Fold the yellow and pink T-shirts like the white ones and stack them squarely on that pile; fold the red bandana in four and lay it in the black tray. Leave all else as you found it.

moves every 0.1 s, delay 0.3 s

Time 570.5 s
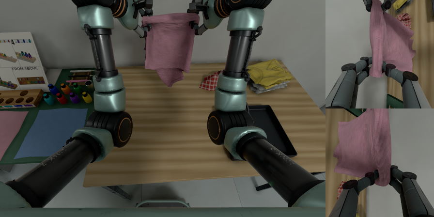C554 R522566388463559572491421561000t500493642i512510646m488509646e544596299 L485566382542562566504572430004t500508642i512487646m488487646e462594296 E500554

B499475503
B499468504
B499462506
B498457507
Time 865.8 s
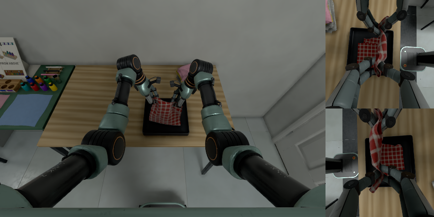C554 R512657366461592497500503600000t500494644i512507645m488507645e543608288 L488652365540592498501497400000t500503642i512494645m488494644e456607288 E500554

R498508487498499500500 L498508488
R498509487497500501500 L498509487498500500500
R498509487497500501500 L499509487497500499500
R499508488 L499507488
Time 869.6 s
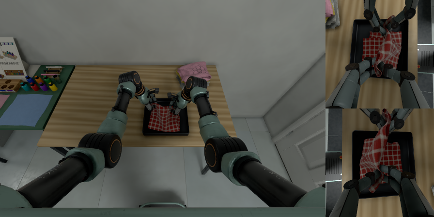C554 R510675370461591511499488599000t500494644i512507645m488507645e543611285 L485670372539591512501513401000t500503642i512494645m488494644e453609286 E500554

R500505506506500500500 L500506507506499500500
R500505505505500500500 L500506506505500500500
R500506504505500500500 L500507505505500500500
R500506504505500500500 L500506505505500500500
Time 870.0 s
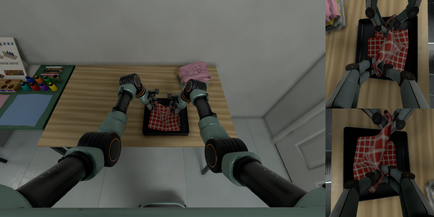C554 R510677374461590519499479598000t500494644i512507645m488507645e543611284 L485673377539590519501520402000t500503642i512494645m488494644e453608287 E500554

R500506503504500499500 L499507505505500500500
R500506504504500500500 L499507505505500500500
R500506504504500500500 L500507504504500500500
R501506503505500500500 L500507504504500500500
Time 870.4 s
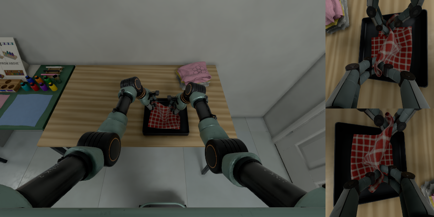C554 R510680376461589524499474596000t500494644i512507645m488507645e543612284 L485676379539589525501526404000t500503642i512494645m488494644e452608287 E500554

R500506502504500500500 L500507504504500500500
R500507501504500500500 L499508503504500500500
R500506502504500500500 L499508502504499500500
R500507501503500500500 L499507502503499501500
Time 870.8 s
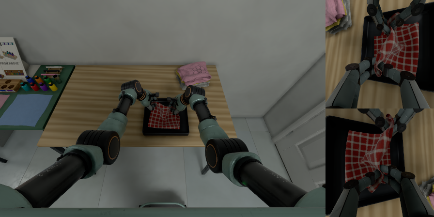C554 R510683378461587530499467594000t500494644i512508645m488507645e544612284 L485680382539587530501533406000t500503642i512494645m488494644e452607288 E500554

R500503500502500500500 L500504500502500501500
hold
hold
hold
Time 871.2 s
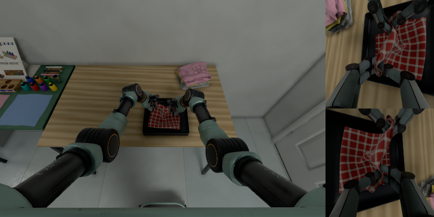C554 R510687380461586533499463593000t500494644i512508645m488507645e544611285 L485683384539586534501537407000t500503642i512495645m488494644e452606289 E500554

hold
R500499499 L500499498
R500504499e501502504 L500504498e499502503
R500511499e501510503 L500511499e499510503
R500518498e500518502 L500518498e499518502
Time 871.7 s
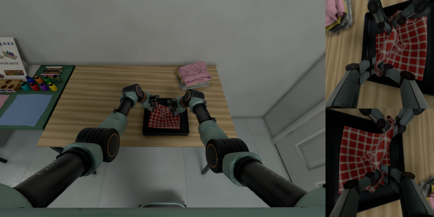C554 R510687380461586534499463593000t500494644i512508645m488507645e544612284 L485684384539586535501537407000t500503642i512495645m488494644e452606289 E500554

R500519499e500519502 L500519499e499519502
R500516498e500516502 L500516498e499516502
R500508499e501508503 L500507499e499508502
Re501500503 Le499500502
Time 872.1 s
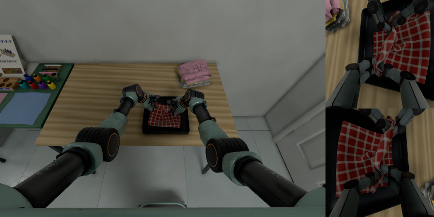C554 R510687380461586534499463593000t500494643i512508645m488507645e544610285 L485684384539586535501537407000t500503642i512495645m488494644e452605290 E500554

hold
hold
hold
R500499500501500500500 L499500500502499500500
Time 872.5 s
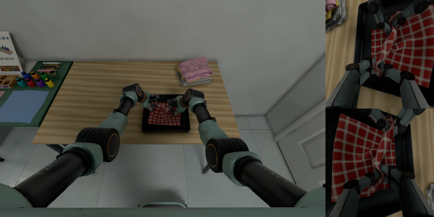C554 R510687380461585534499463593000t500494643i512508645m488507645e544612284 L485683384539585535501537407000t500503642i512495645m488494644e452606289 E500554

R500499502 L498501501504499500500
R500499503502500500500 L498502502504499500500
R500498504 L498501502504499500500
R500499503502500500500 L498501502504498500500
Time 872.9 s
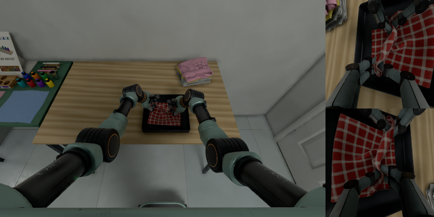C554 R510687380461585534499462593000t500494643i512508645m488507645e544611285 L485684385538585536501539408000t500503642i512495645m488494644e452606289 E500554

R500499503502500500500 L498502501504498501500
R500499502502500500500 L499501502505499501500
R500498503502500500500 L499501503505499501500
R500499503502500500500 L498502502504498500500
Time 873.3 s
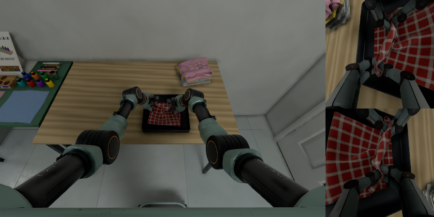C554 R510687382461585536499460592000t500494643i512508645m488507645e544610286 L484685386538583541503543410000t500503642i512495645m488494644e451607288 E500554

R500499503502500500500 L498501502504498500500
R500499502502500500500 L498502502504498501500
R500498502502500500500 L499501502504499501500
R500498501 L499500501
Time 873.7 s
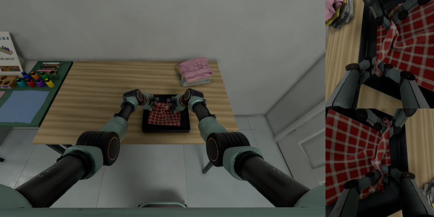C554 R509687384461583539499458591000t500494643i512508645m488507645e544609288 L484686388536580547505549413000t500503642i512495645m488494644e452608288 E500554

hold
hold
hold
hold
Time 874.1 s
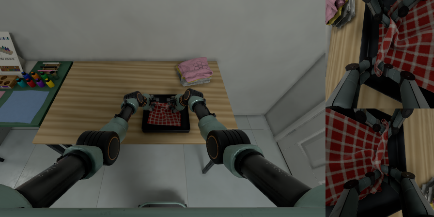C554 R509687386461583540499456590000t500494643i512508645m488507645e544607289 L483687390535579551505553415000t500503642i512495645m488494644e452608288 E500554

hold
hold
R500498497 L500498498
hold
L500498498501500500500
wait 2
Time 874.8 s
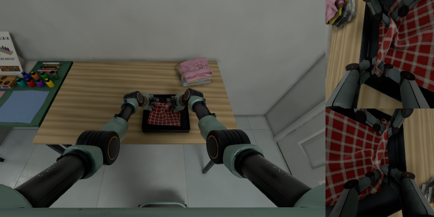C554 R509687386461583540499456590000t500494643i512508645m488507645e544607289 L483687390535579551505553415000t500503642i512495645m488494644e452608288 E500554

Rt500507497i500493498m500494498 Lt500484490i500515492m500514493
R501498499t500501499i500498499m500498499 L499497499t500494497i500506497m500506498
Rt500495502i500503501m500504501 Lt500506502i500496500m500497501
R501498499t500492502i500506501m500506501 L499497499t500511503i500492501m500492502
R501498499501500500500t500490502i500508501m500509501 L500497499500499500500t500513503i500490501m500490502
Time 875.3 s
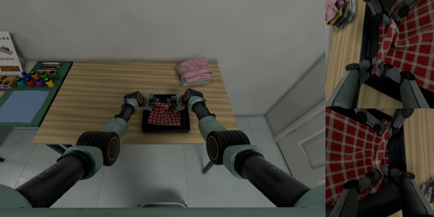C554 R509687385461583540499456590000t500494644i512508646m488507645e544608289 L483687390535578552505553416000t500503642i512495645m488494644e452608287 E500554

Rt500494501i500505501m500505501 L500497499t500509502i500493501m500493501
R500498499501501500500t500495500i500505500m500505500 L500497499t500506501i500494501m500494501
R500497500t500497500 L499497499t500504500i500496500m500496500
Rt500496500i500505500m500505500 L499497500501500500500t500504500i500496500m500496500
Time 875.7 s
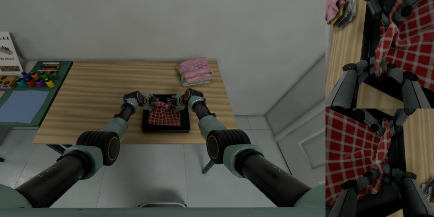C554 R510687386461582541499455589009t500487645i512513647m488512646e544607289 L483687390534578552506553416008t500513645i512488646m488488646e452608288 E500554

R500497500501500500500t500497500 L499496500t500504500i500496500m500496500
R500497500t500495500i500505500m500505500 Lt500504500i500496500m500496500
R501497500m500503500 L500496499t500504500i500496500m500496500
R501497500501501500500t500495500i500504500m500504500 L500497499t500504500i500496500m500496500
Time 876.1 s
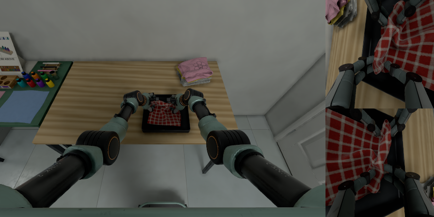C554 R510687386461582542500455589019t500481646i512518647m488518646e544607289 L483686391534578552506554416020t500520645i512482646m488482647e452608288 E500554

R500497500i500503500m500503500 L500496500t500504500i500496500m500496500
R499497499t500496500i500504500m500505500 L500496500t500504500i500496500m500496500
R500496500501500499500 L500496500t500503500i500496500m500496500
R500496500t500496500i500505500m500505500 L500496499t500503500i500496500m500496500
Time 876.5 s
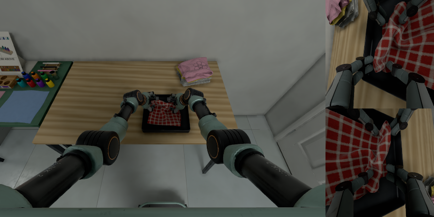C554 R510686387461582542500454589028t500477646i512522647m488522647e544607289 L483686391534578553506554416029t500524645i512478646m488478647e452607288 E500554

R500496500m500503500 L500496499
R500497500
Lt500501500
hold
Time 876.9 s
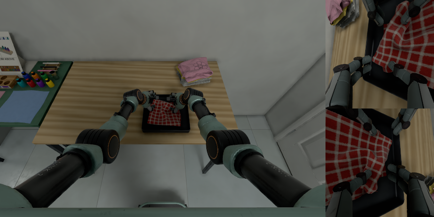C554 R510686388462582544500453588038t500472646i512527647m488527647e544607289 L483685392534578553506554416039t500528645i512473647m488473647e452607289 E500554

hold
R501494498500500501500 L499493498499500499500
R501489497499500502500 L499488498498501498500
R501486497499500503500 L498486498498501498500
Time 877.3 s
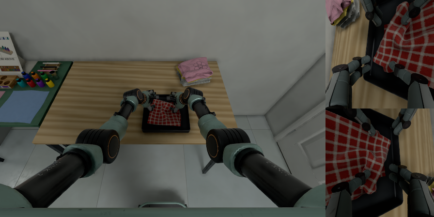C554 R510685388462582544500453588042t500470646i512529647m488529647e544607290 L483684392534578553506554416042t500530645i512471647m488471647e452607289 E500554

R501487497499500503500 L498487498498501498500
R501487498499500503500 L498487499497501497500
R501488497499499503500 L499487499497501497500
R502488498499499502500 L498487499498502498500
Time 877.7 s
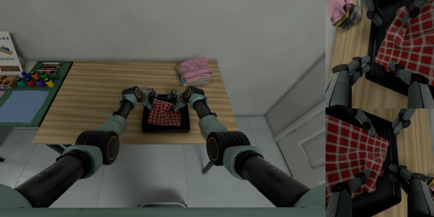C554 R510682388460581543501454589042t500470646i512529647m488529647e544609288 L483681392536578551506552415042t500530645i512471647m488471647e451608288 E500554

R504487498499499502500i500499500m500499500 L497488498498502498500t500499500i500501500m500501500
R505486498499499503500 L494487498498502497500
R506488497499498503500t500501500 L493487498498502497500
R508488498i500499500m500499500 L491488497498502497500t500496499i500503499m500504499
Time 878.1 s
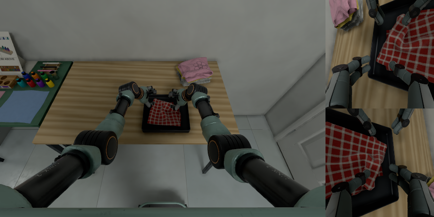C554 R510678388457580542502455589042t500470646i512529647m488529647e545610286 L482677392539579547507549413042t500530645i512471647m488471647e450608288 E500554

R509488498500498502500 L490488497499503497500t500499500i500501500m500501500
R511488497499498502500t500504499i500496499m500497499 L487489497499503498500t500496499i500503499m500503499
R513488497499498502500t500503500i500496500m500497500 L486489497499503498500t500498500i500502500m500502500
R514487498500498502500t500506499i500495499m500496499 L486488496498503497500t500495499i500503500m500504499
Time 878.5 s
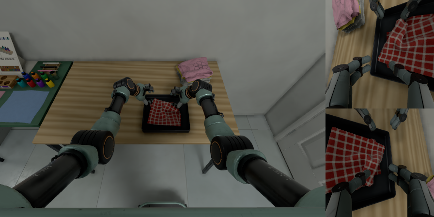C554 R513673387453579539502456590040t500471646i512528647m488528647e548611286 L479672392544578543506546411039t500529645i512472646m488472647e447608288 E500554

R515487498500498502500t500503500i500497500m500498500 L484488496498503497500t500498501m500502501
R516487498500497502500t500504499i500497499m500497499 L483488496499503497500t500497500i500502500m500503500
R515488497500497502500t500509497i500493498m500493498 L483490496499503498500t500490497i500508498m500508498
R510492498t500501500i500499500m500499500 L489493497t500501500i500501500m500501500
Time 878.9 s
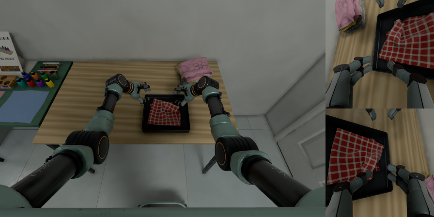C554 R517669387450578538501457590035t500474645i512525647m488526646e552612285 L475668391548578541504544410034t500526645i512475646m488475646e443608288 E500554

R503497498t500497501i500502501m500501501 L497496498500501499500t500503501i500499501m500498501
hold
Rt500497501
L500499499
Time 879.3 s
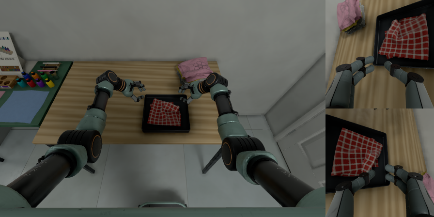C554 R523664386447577536499457590022t500481644i512520645m488520645e556612286 L468664390552577537502542409021t500519644i512480645m488481645e438608289 E500554

hold
R500499499
R500499500
hold
hold
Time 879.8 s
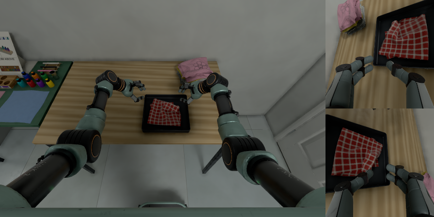C554 R524664386447577536499457590029t500476645i512523647m488523646e556612286 L468664390553576537501542409029t500524645i512477647m488477647e438608289 E500554

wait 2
R500498498 L500498498
Re500504502 Le500504502
Re500509502 Le500510501
Re500513502 L500498499e500514501
Re500514503 Le500515502
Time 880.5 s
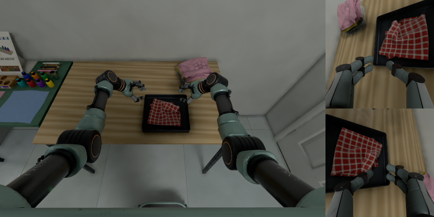C554 R524664387447577536499457590029t500476645i512523647m488523646e556612286 L468664390553576537501542409029t500524645i512477647m488477647e438608289 E500554

R500498499e500515503 Le500516502
Re500517503 Le500518502
Re500518504 Le500519502
Re500518504 Le500519503
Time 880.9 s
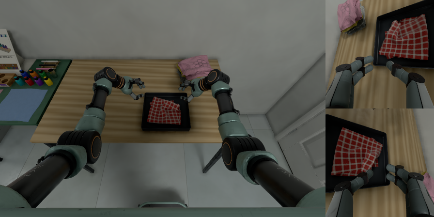C554 R524659387447577536499457590030t500476645i512523647m488523646e556613286 L468659390553576537501542409029t500524645i512477647m488477647e438610288 E500554

Re500518505 Le500518504
Re500516505 Le500517504
Re500516505 Le500516504
Re500515506 Le500516504
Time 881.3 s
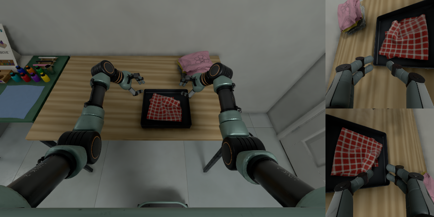C554 R524650387447577536499457590030t500476645i512523647m488523646e556612286 L468650390553576537501542409029t500524645i512477647m488477647e438609288 E500554

Re500514506 L500499499e500514505
R500499499e500510505 Le500511504
Re500508505 Le500508504
L500500498
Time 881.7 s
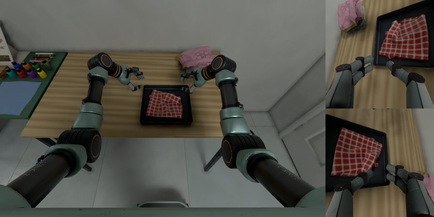C554 R524642387447577536499457590030t500476645i512523647m488523646e556612287 L468642390553576537502542409029t500524645i512477647m488477647e438609289 E500554

Re500503503 Le500503503
hold
hold
hold
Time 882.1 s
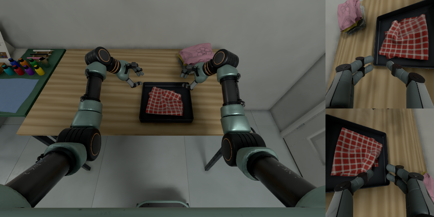C554 R524636387447577536499457590030t500476645i512523647m488523646e556610288 L468636390553577537501542409029t500524645i512477647m488477647e438607290 E500554

hold
R496505500494506500500
R492509502489511500500
R490510503488513499500
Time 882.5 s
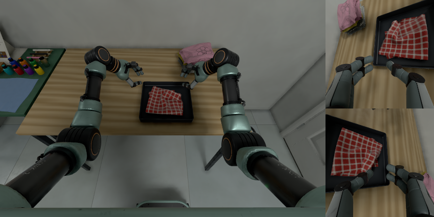C554 R524635387447577536499457590030t500476645i512523647m488523646e556610288 L468635390553576537501542409029t500524645i512477647m488477647e438607290 E500554

R490510503489514498500
R491511503489513498500
R491509503490512498500
R492509502492511497500i500499500
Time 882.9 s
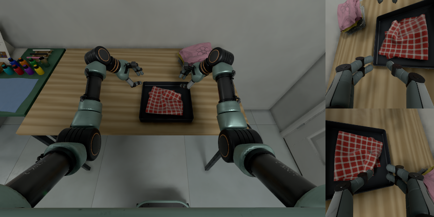C554 R522638388450580533508466594030t500476645i512523647m488523646e552607291 L468635390553576537501542409029t500524645i512477647m488477647e437607290 E500554

R492509502493510497500
R493509502494509498500
R493508502494509498500
R495509501495507498500
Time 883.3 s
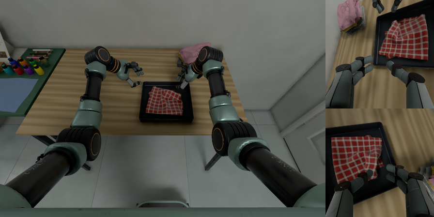C554 R517643389460587528526482595030t500476645i512523647m488523646e547603294 L468635390553576537501542409029t500524645i512477647m488477647e438607290 E500554

R495508501496505498500
R496509500497504498500
R497508500498503498500
R498508499498502499500
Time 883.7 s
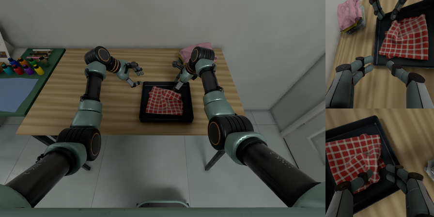C554 R515647390465590525537488592029t500476645i512522646m488523646e545599297 L468635390553576537501542409029t500524645i512477647m488477647e438607290 E500554

R498507500
R499507500499500499500
R499507499
R499507499
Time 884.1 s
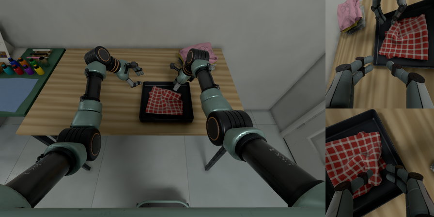C554 R513652391469592522541492591029t500476645i512522646m488523646e543596299 L468635390553576537501542409029t500524645i512477647m488477647e438607290 E500554

R499508499500501500500
R499507499
R500506499
R500506499501500500500
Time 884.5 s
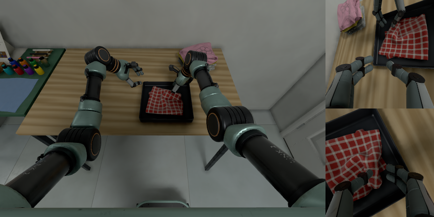C554 R513655391470593521541493591029t500476645i512522646m488523646e543593300 L468635390553576537501542409029t500524645i512477647m488477647e438607290 E500554

R500506499
R500506498502500500500
R500505498
R500506497502500501500
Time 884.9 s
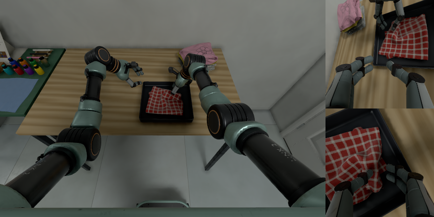C554 R512659392470593522542492590029t500476645i512522646m488523646e543592301 L468635390553576537501542409029t500524645i512477647m488477647e438607290 E500554

R500504498
hold
R500500498
hold
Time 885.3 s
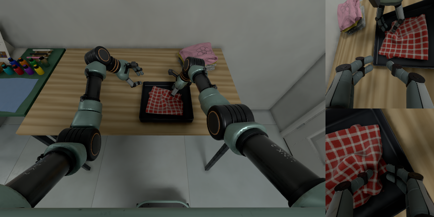C554 R512662392470592524542490590029t500476645i512522646m488523646e543593300 L468635390553576537501542409029t500524645i512477647m488477647e438607290 E500554

hold
R500498497501500500500
hold
Rt500502500i500499500m500499500
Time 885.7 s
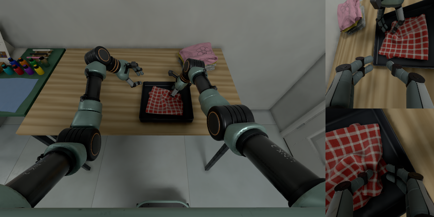C554 R512663392469592524542490590029t500476645i512522646m488523646e543593301 L468635390553576537501542409029t500524645i512477647m488477647e438607290 E500554

R500498497t500508498i500494499m500494499
Rt500504500i500496500m500496500
R500499496t500505499i500496499m500497499
R500499496t500510497i500492498m500492498
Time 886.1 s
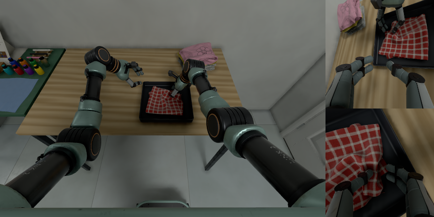C554 R512663392469592525542490590029t500476645i512522646m488523646e543594300 L468635390553576537501542409029t500524645i512477647m488477647e438607290 E500554

R499499495t500500501i500499500m500500501
Rt500505498i500495499m500496499
R500499496t500498502i500500501m500500501
R500499496t500501501i500498501m500497501
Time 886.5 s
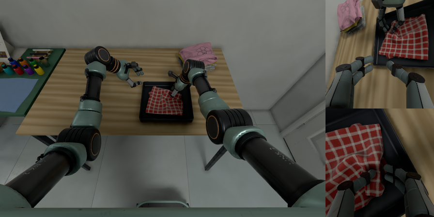C554 R512663391469592525542490590018t500482644i512517646m488518646e543595299 L468635390553576537501542409029t500524645i512477647m488477647e438607290 E500554

R499499496t500500502
R499498497t500503501i500497501m500496501
R499499497t500503499i500498499m500497499
R500499497t500514494i500489496m500489496
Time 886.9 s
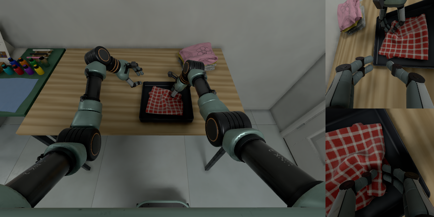C554 R511663391469592525542490590011t500486644i512513646m488515646e543597298 L468635390553576537501542409029t500524645i512477647m488477647e438607290 E500554

Rt500522488i500483492m500483492
Rt500516491i500486494m500487494
Rt500511495i500490496m500491496
Rt500517490i500485493m500486493
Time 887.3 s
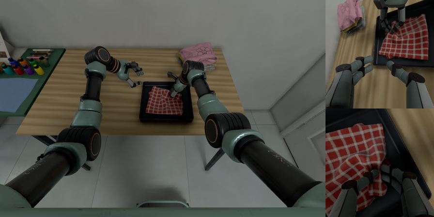C554 R511663390469592525542489590005t500489645i512511646m488511646e542597297 L468635390553576537501542409029t500524645i512477647m488477647e438607290 E500554

Rt500519489i500484492m500484492
hold
Ri500483492
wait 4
R500495498500498500500
R500492498500497501500
R500490498500497501500
R500490497500496500500
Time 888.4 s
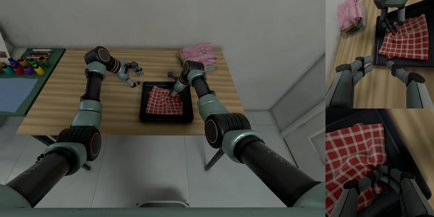C554 R511663390469592525542490590000t500495642i512507645m488507644e542597297 L468635390553576537501542409029t500524645i512477647m488477647e438607290 E500554

R499489497500496500500
R499489497500496501500
R499488497499496501500
R500488497499496500500
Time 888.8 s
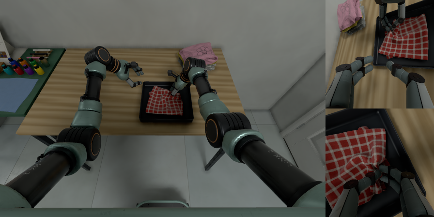C554 R511659390468592523537490592000t500495642i512507645m488506644e542597297 L468635390553576537501542409029t500524645i512477647m488477647e438607290 E500554

R500487497500497500500
R500487496500497500500
R499486494500496501500
R499485494500496501500
